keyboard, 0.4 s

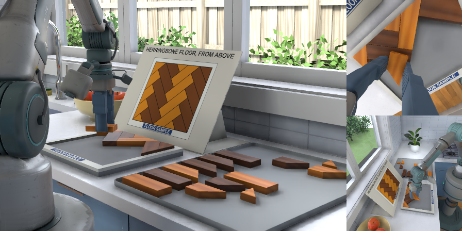R -198 314 1391, 0 100 -2, -21 -1 -98, 38. Base. Camera 379, 0 20 98, 100 1 0

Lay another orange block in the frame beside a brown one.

> a24 f9 w32 q7 x4
